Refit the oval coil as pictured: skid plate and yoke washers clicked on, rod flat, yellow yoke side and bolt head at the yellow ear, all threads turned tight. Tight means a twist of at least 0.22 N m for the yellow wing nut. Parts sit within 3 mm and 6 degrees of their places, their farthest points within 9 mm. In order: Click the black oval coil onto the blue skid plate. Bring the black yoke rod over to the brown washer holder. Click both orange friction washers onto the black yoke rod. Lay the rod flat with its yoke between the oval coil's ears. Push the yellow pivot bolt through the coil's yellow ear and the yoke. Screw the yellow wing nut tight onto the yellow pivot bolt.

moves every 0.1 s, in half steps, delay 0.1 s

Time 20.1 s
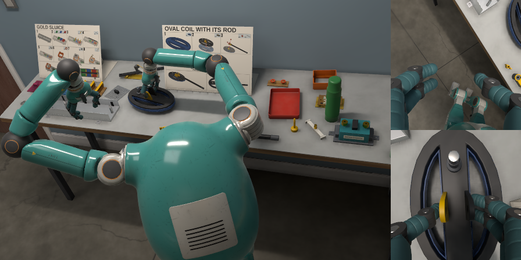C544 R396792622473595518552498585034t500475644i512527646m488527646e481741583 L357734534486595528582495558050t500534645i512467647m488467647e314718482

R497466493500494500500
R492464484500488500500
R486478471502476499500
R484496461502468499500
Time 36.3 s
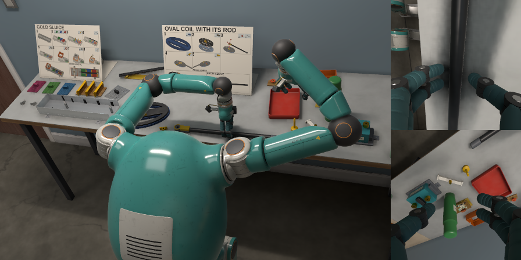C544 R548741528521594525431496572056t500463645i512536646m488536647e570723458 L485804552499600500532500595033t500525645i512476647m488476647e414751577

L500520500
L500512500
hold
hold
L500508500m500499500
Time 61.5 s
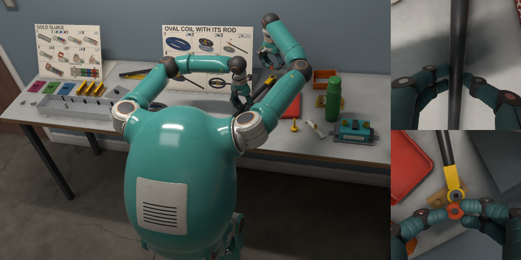C544 R540786628500600500434500575014t500482630i512513631m488513631e557742557 L502801583500600505574503433013t500515645i512486646m488486646e430749603

L500504500
L500502500498500501500
hold
L499500498497500504500
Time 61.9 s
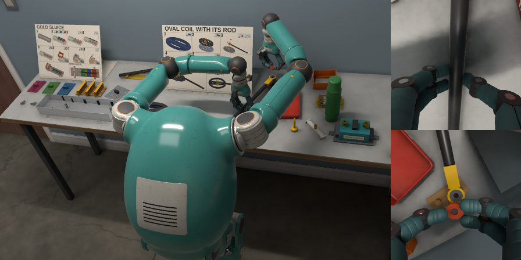C544 R540786628500600500434500575014t500481630i512512631m488513631e557742557 L502802583500600504574503433013t500515645i512486646m488486646e430749603

L499500498497500504500
L502498499
L503498501
hold
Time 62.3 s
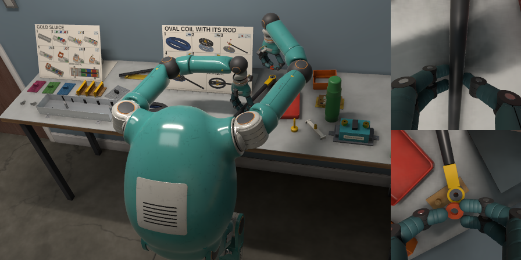C544 R540786628500600500434500575014t500481630i512512631m488513631e557742557 L502802583498600503574503433013t500515645i512486646m488486646e431749603

L501500502
L499500503498500501500
hold
L498500501
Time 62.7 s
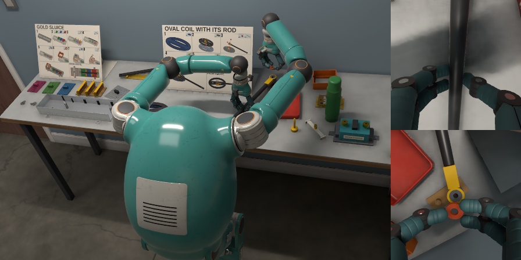C544 R540786628500600500434500575014t500481630i512512631m488513631e557742557 L502802583498600502574503433013t500515645i512486646m488486646e431749603

L497500499
L499500498
hold
hold
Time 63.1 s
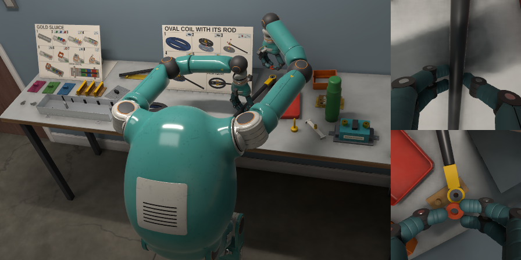C544 R539786628500600500434500575014t500481630i512512631m488513631e557742557 L502802583498600502574503433013t500515645i512486646m488486646e431749603

hold
hold
R500506500
R498514501
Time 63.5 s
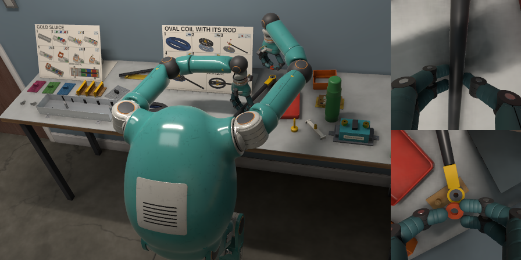C544 R539786628500600500434500575014t500481630i512512631m488513631e557743557 L502802583498600502574503433013t500515645i512486646m488486646e431749603

R498526501
R498532501
R498528501
R497518499
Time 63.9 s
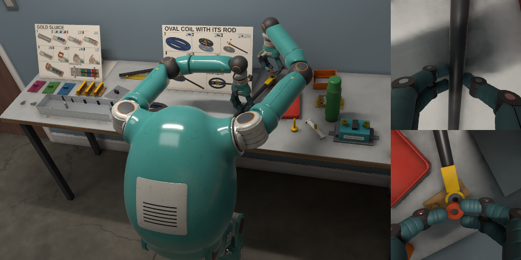C544 R539792628500600500434500575014t500481630i512512631m488513631e557746557 L502802583498600502574503433013t500515645i512486646m488486646e431749603

hold
R500502500
Rt500505497i500497499m500497499
hold
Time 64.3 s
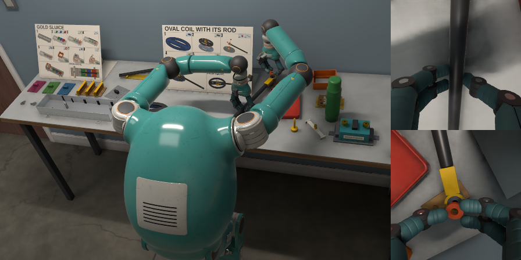C544 R539793628500600500434500575014t500482630i512512631m488513631e557746556 L502802583498600502574503433013t500515645i512486646m488486646e431749603

R500502500
R500506500
R500510500
R500514500
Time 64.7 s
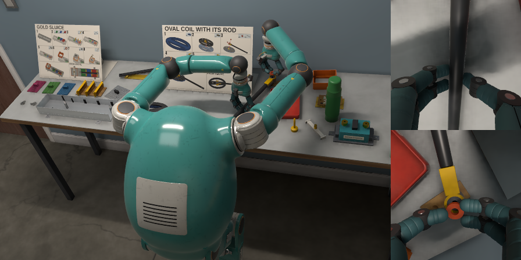C544 R539794628499600500434499575014t500482630i512513631m488513631e557747556 L502802583498600502574503433013t500515645i512486646m488486646e431749603

R500516500
R500514500
R500510500
hold
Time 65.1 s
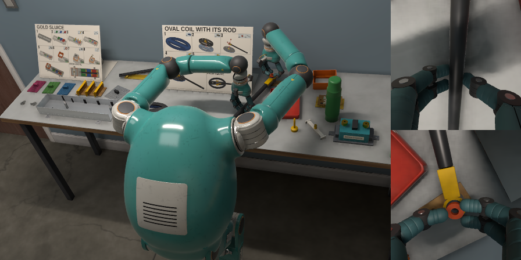C544 R539797628499600500434500575014t500482630i512513631m488513631e557748556 L502802583498600502574503433013t500515645i512486646m488486646e431749603

R500502500
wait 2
R501502502
R501504502
R500506500
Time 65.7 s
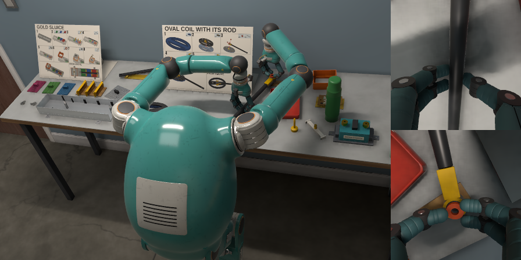C544 R539798629499600500434499575014t500482630i512513631m488513631e557749556 L502802583498600502574503433013t500515645i512486646m488486646e431749603

R500506500499500498500
R500504500
hold
hold
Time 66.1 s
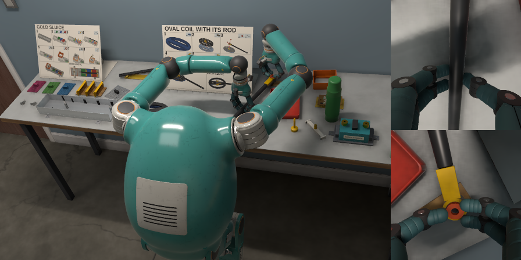C544 R539799629500600500434500575014t500482630i512513631m488513631e557749557 L502802583498600502574503433013t500515645i512486646m488486646e431749603

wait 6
Rt500503499m500497499
Rt500501500i500499500m500499500
Rt500499500i500501500m500501500
Rt500498500i500503500m500503500
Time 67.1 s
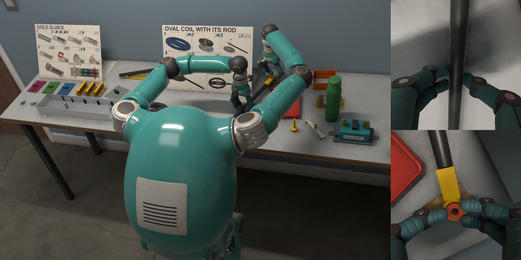C544 R539799629500600500434500575014t500482630i512513631m488513631e557749557 L502802583498600502574503433013t500515645i512486646m488486646e431749603

Rt500496500i500504500m500504500
Rt500492500i500510500m500510500
Rt500495500
Ri500506499m500506499
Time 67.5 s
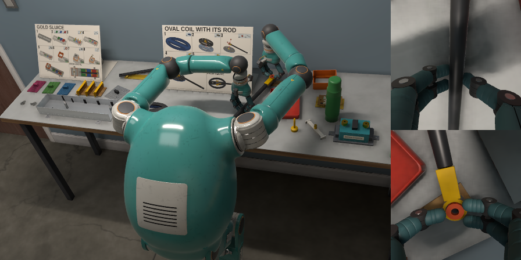C544 R539799629500600500434500575026t500476630i512519631m488519631e557749557 L502802583498600502574503433013t500515645i512486646m488486646e431749603

Rt500500499m500502499
Rt500501500
hold
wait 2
R500496500
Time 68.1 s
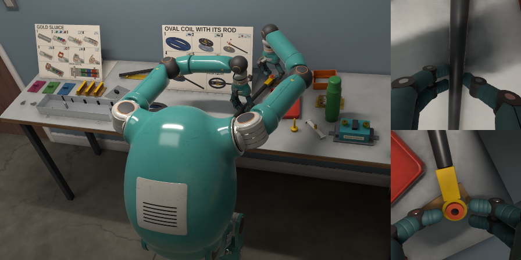C544 R539799629500600500434500575030t500476630i512523630m488523630e557749557 L502802583498600502574503433013t500515645i512486646m488486646e431749603

R500492500
R500488500
R500490500
R500494500
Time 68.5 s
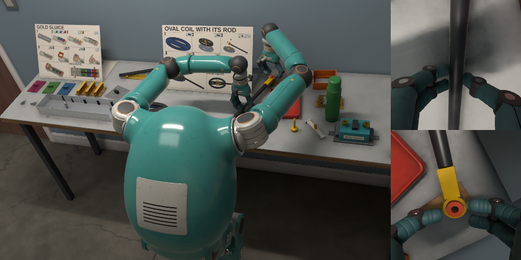C544 R539797629500600500434500575030t500476630i512523630m488523630e557748557 L502802583498600502574503433013t500515645i512486646m488486646e431749603

hold
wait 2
Rt500505500i500495500m500495500
R502500499
Ri500495500m500495500 Lt500473487m500525487
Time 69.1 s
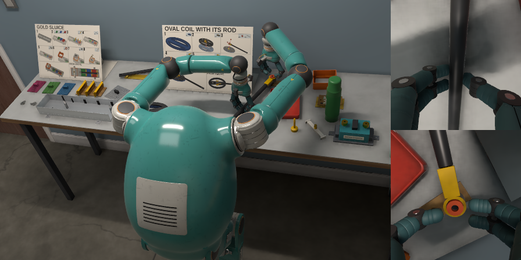C544 R539797629500600500434500575026t500478630i512521630m488521631e557748557 L502802583498600502574503433013t500515645i512486646m488486646e431749603

Rt500503500i500495500m500495500
Ri500495500m500495500
Rt500503500i500495500m500495500
R500504500t500503500i500495500m500495500
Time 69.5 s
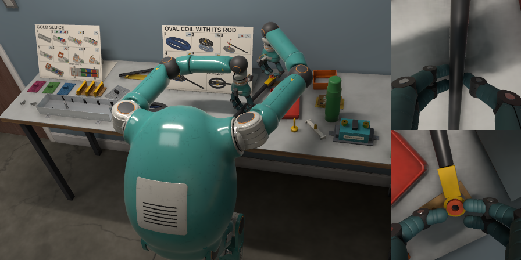C544 R539797629500600500434500575016t500482630i512515630m488515631e557748557 L502802583498600502574503433013t500516645i512486646m488486646e431749603

R500508500t500504500i500495500m500495500
R500512500t500504499i500495500m500495500
R500516500t500504499i500495500m500495500
R500518500t500504500i500495500m500495500
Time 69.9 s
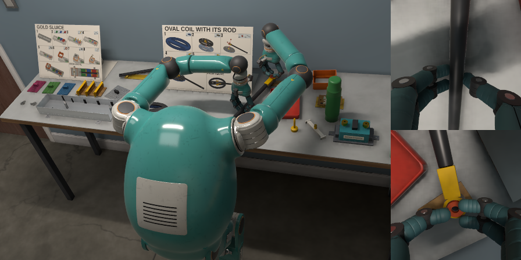C544 R539799629500600500434500575006t500486629i512510630m488509630e557749556 L502802583498600502574503433013t500516645i512486646m488486646e431749603

R499522498t500504500i500495500m500495500
R501528497t500504501
R501532497
R503536496t500503501
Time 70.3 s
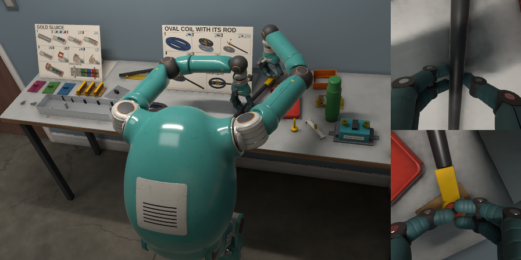C544 R539799629500600501434499575000t500490628i512505629m488505629e557750556 L502802583498600503574503433013t500516645i512486646m488486646e431749603

R503538496
R503538496t500502502
Rt500502502
Rt500501503
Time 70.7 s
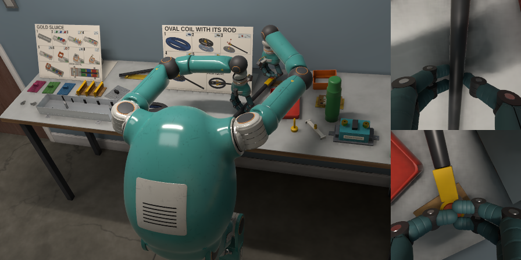C544 R539800629500600502434499575000t500494626i512503628m488503628e557750556 L502802583498600502574503433013t500516645i512486646m488486646e431749603

Rt500499501i500501501m500501501
Rt500505497i500495498m500495498
R505528496t500511493i500490495m500490495
R505516496t500513493i500489496m500489496
R505498496t500511494
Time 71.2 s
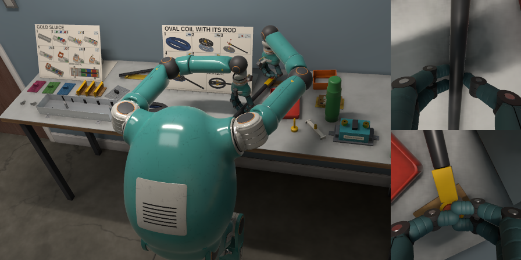C544 R538800629500600501434499575000t500497624i512501625m488501625e557750557 L502802583498600502574503433013t500516645i512486646m488486646e431749603

R505480496i500492497m500492497e500484500 L503498501
R504462498t500501498i500500499m500500499e500474500 L503490501
R500448500t500486502i500514502m500514502 L499480498
R499436498t500478504i500526503m500526503 L500470491
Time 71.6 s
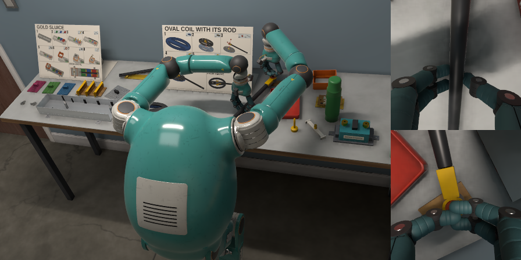C544 R539795628500600500434500575000t500496626i512502627m488502627e557746557 L502801583498600502574503433013t500516645i512486646m488486646e431748603

R500426500t500479504 L503464483
R500428500t500484503i500516502m500516502 L505472464
R499438498 L503480446t500472485m500523488
R496456497t500496501m500503500 L499486441t500470483m500521491
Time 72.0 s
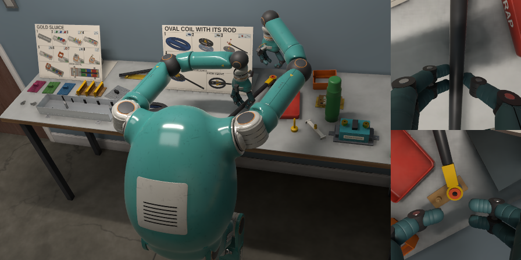C544 R540780629500600500434500575036t500473630i512526631m488526631e555739558 L504795579498600502575503433013t500516645i512486646m488487645e434745601

R496474497 L501490469
R501492502t500500499 L504498489
hold
R500500500
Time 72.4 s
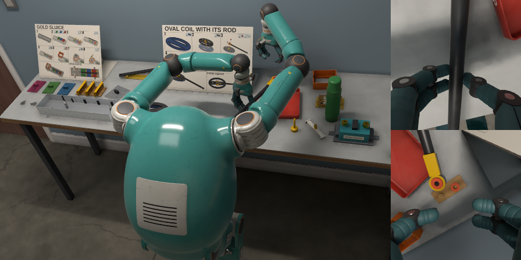C544 R539775628500600500434500575040t500471630i512527631m488528631e554737558 L504793573498600502574503433013t500516645i512486646m488486646e436744600

Lm500522489
hold
L498502505502500499500
L495504513
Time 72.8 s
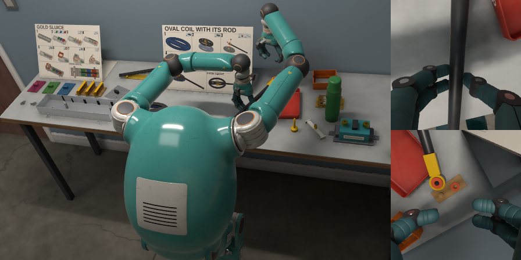C544 R539775628500600500434500575040t500471629i512527631m488528631e554737558 L504793573498600502574503433013t500516645i512486646m488486645e435744600

L492506526503502496500
L490508536
L490510540503502496500
L491512537503504496500
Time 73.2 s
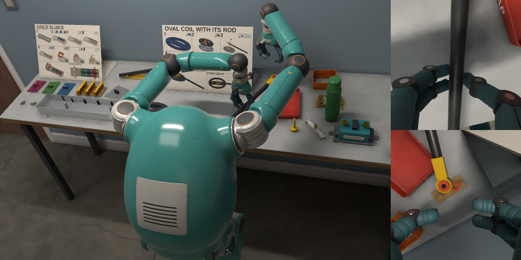C544 R539775628500600500434500575040t500471629i512527631m488528631e554737558 L502795579500600504573503432013t500516645i512486646m488486645e431745603

L492514526
L496518515502500499500
L499518507502500499500
L501514502
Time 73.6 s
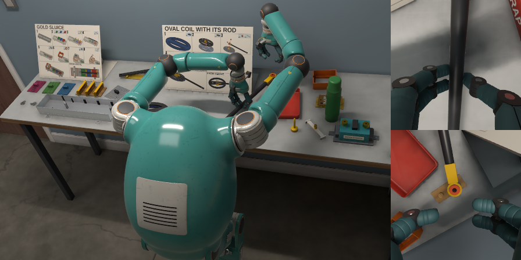C544 R539775628500600500434500575040t500471629i512527631m488528631e554737558 L501798584501600505573503431013t500516645i512486646m488486645e428747604

L500506500
hold
L500500500
hold
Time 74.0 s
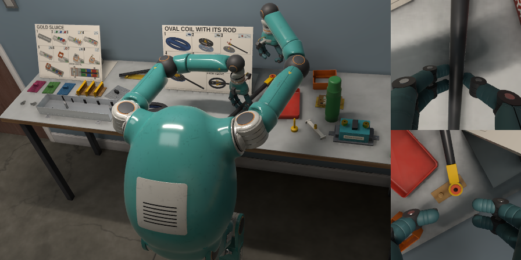C544 R539775628500600500434500575040t500471629i512527631m488528631e554737558 L501800584501600505572503431013t500516645i512486646m488486645e428748604

hold
hold
L502502499
hold
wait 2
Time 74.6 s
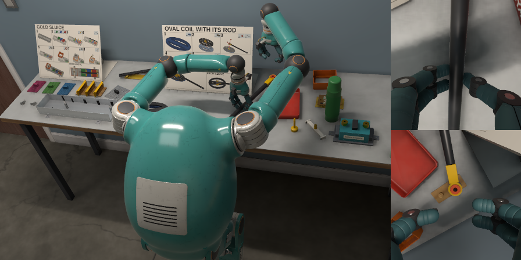C544 R539775628500600500434500575040t500471629i512527631m488528631e554737558 L501800584501600505572503431013t500516645i512486646m488486645e429748604

hold
L500500500
L500502500
hold
L500502500
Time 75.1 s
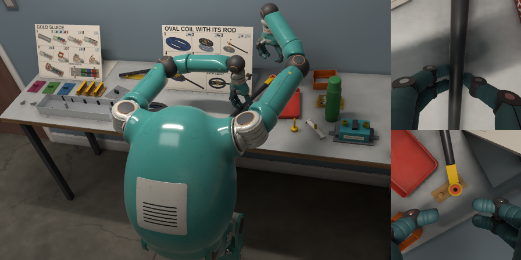C544 R539775628500600500434500575040t500471629i512527631m488528631e554737558 L501800584501600505572503431013t500516645i512486646m488486645e429748604

L500504500
hold
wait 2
L499500498
L498500496499500503500
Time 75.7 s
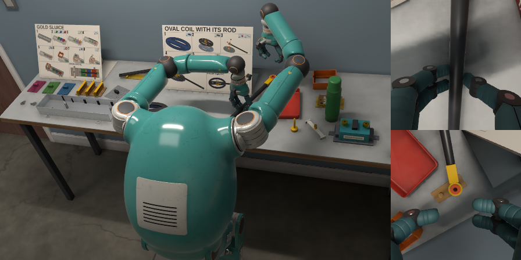C544 R539775628500600500434500575040t500471629i512527631m488528631e554737558 L501801584501600505572503431013t500516645i512486646m488486645e429749604

L501500497
L503500501t500471484i500523489m500523489
hold
L501500502
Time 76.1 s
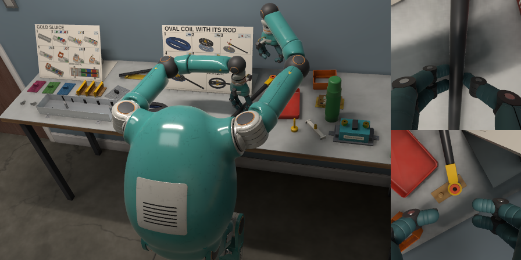C544 R539775628500600500434500575040t500471629i512527631m488528631e554737558 L501801584500600505572503431013t500516645i512486646m488486645e429749604

L499500503
hold
L497500499
hold
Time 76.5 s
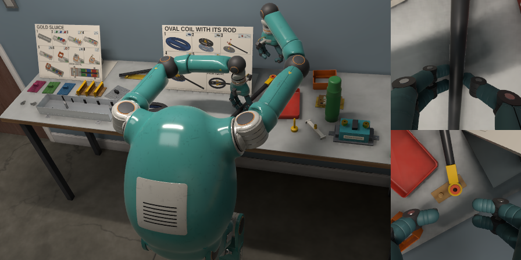C544 R539775628500600500434500575040t500471629i512527631m488528631e554737558 L501801584500600505572503431013t500516645i512486646m488486645e429749604

L499498498
hold
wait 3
R500508500t500502500i500499500m500499500
R500518500t500505499i500497499m500497499
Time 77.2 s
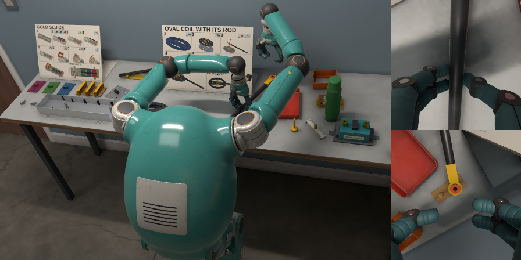C544 R539776628500600500434500575039t500471629i512527631m488528631e554738558 L501801584500600505572503431013t500516645i512486646m488486645e429749604

R502532499t500502500i500498500m500499500 L501500502
R502544499t500504499i500496499m500497499
R502552499t500499500i500501500m500500501e510524493
R502552499i500501500e510520493
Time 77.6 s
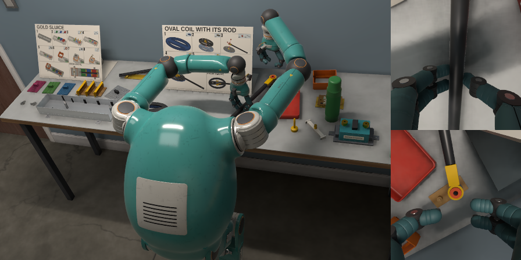C544 R540785628500600500434500575033t500475629i512524630m488525630e556742557 L501801584500600505572503431013t500516645i512486646m488486645e429748604

R500546500t500498501e506520495
R500538500e504520498
R500526500e505512496
R499520498
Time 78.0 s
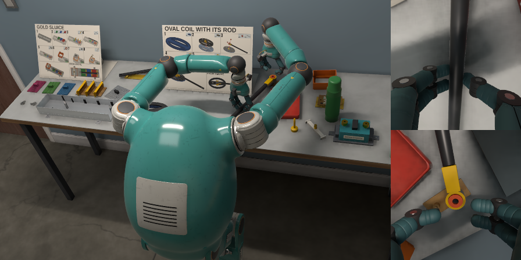C544 R540793628500600500434500575036t500473629i512526630m488526631e557746556 L501801584500600505572503431013t500516645i512486646m488486645e429749604

R500508500
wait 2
Lm500524488
hold
L502500499
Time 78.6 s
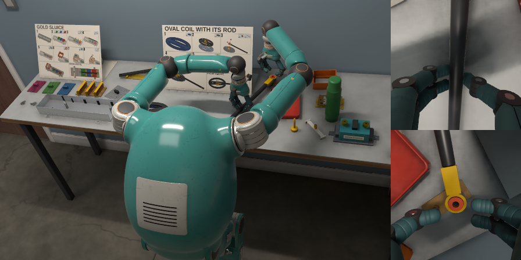C544 R540794628500600500434500575036t500473629i512526630m488526631e557746556 L501801584500600505572503431013t500516645i512486646m488486645e429749604

hold
L502500499
L503498501
hold
